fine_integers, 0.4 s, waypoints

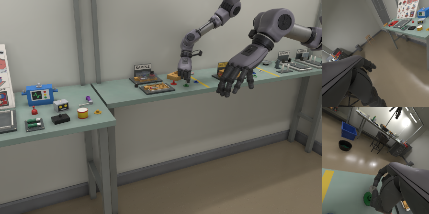R 181 -308 27, 1 1 -100, 55 84 1, 0, tips 15 35 108, 22 56 110, 5 44 64, -12 41 58, -27 39 52. L 435 380 272, 0 0 -100, -100 0 0, 96, tips 15 12 123, 26 -105 124, 5 -106 125, -16 -106 122, -40 -102 103. Base. Camera 1027 1029 587, -41 -81 -41, -90 44 3
18101,-30829,2728,8949,30075,104,0,1548,3537,10807,2165,5584,10971,500,4352,6447,-1159,4129,5795,-2743,3878,5232,43498,37962,27215,22213,-22214,3,9600,1501,1197,12309,2592,-10542,12444,500,-10619,12530,-1612,-10635,12168,-3972,-10202,10318,0,0,0

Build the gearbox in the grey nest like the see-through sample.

23762,-31519,3874,16384,26592,205,50,1635,3908,10675,2170,5220,10814,500,4354,6437,-1144,4133,5786,-2720,3886,5224,43509,37970,27223,22215,-22215,1,9600,1500,1194,12310,2592,-10540,12445,500,-10616,12531,-1612,-10634,12168,-3972,-10201,10319,8,6,0
